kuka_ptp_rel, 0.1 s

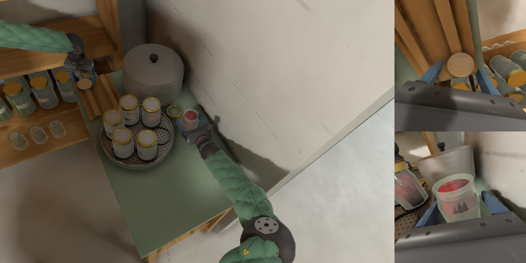R joints 76 13 -125 61 -110 -33 20, 960 121 882, 43 89 -17, 90 -43 0, 96. L joints 80 61 -111 75 92 -60 54, 801 624 861, 0 0 -100, -63 78 0, 79. Torso joints 841. Base. Camera 374 -191 1811, 51 22 -83, 61 -78 16

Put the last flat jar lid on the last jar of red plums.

R: PTP_REL {A1 -0.07, A2 -0.09, A3 -0.03, A4 -0.16, A5 -0.03, A6 -0.05, A7 0.06}
L: PTP_REL {A1 0.41, A2 -0.33, A3 -1.29, A4 -0.34, A5 0.63, A6 0.81, A7 -0.16}
